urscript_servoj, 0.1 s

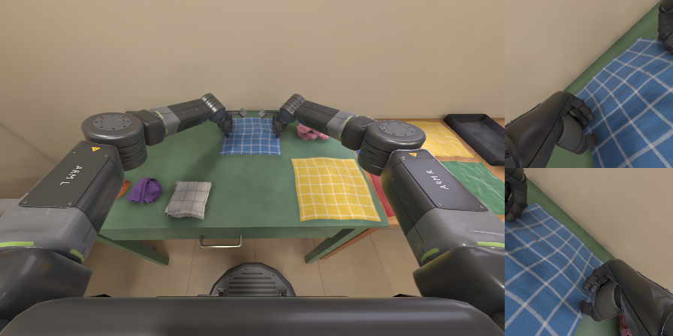R joints 79 15 -96 48 64 -45 41, 686 -110 876, 0 0 -100, 99 11 0, 20, tips 14 28 125, 21 61 126, 4 64 125, -13 62 122, -28 64 109. L joints 83 13 -105 45 71 -41 42, 691 110 875, 0 0 -100, -99 10 0, 21, tips 14 -27 125, 21 -64 125, 4 -63 125, -13 -60 122, -28 -64 110. Torso joints 333. Base. Head 0 52. Camera 74 0 1416, 60 0 -80, 0 -100 0
servoj([1.3833, 0.2539, -1.6776, 0.8379, 1.1129, -0.7770, 0.7082]) # right
rq_move(203) # right
set_thumb([0.014, 0.028, 0.125]) # right
set_index([0.021, 0.061, 0.126]) # right
set_middle([0.004, 0.064, 0.125]) # right
set_ring([-0.013, 0.062, 0.122]) # right
set_little([-0.028, 0.064, 0.109]) # right
servoj([1.4405, 0.2190, -1.8355, 0.7915, 1.2445, -0.7161, 0.7248]) # left
rq_move(199) # left
set_thumb([0.014, -0.027, 0.125]) # left
set_index([0.021, -0.064, 0.125]) # left
set_middle([0.004, -0.063, 0.125]) # left
set_ring([-0.013, -0.060, 0.122]) # left
set_little([-0.028, -0.064, 0.110]) # left
set_torso([0.333])
set_base([0.000, 0.000, 0.0000])
set_head([-0.0008, 0.9066])

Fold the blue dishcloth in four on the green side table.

servoj([1.3786, 0.2522, -1.6802, 0.8357, 1.1071, -0.7721, 0.7129]) # right
rq_move(231) # right
set_thumb([0.015, 0.034, 0.124]) # right
set_index([0.021, 0.056, 0.126]) # right
set_middle([0.004, 0.059, 0.125]) # right
set_ring([-0.013, 0.057, 0.122]) # right
set_little([-0.028, 0.059, 0.109]) # right
servoj([1.4359, 0.2171, -1.8368, 0.7870, 1.2425, -0.7115, 0.7248]) # left
rq_move(223) # left
set_thumb([0.015, -0.033, 0.124]) # left
set_index([0.021, -0.060, 0.126]) # left
set_middle([0.004, -0.059, 0.125]) # left
set_ring([-0.013, -0.054, 0.122]) # left
set_little([-0.028, -0.058, 0.110]) # left
set_base([0.000, 0.000, 0.0001])
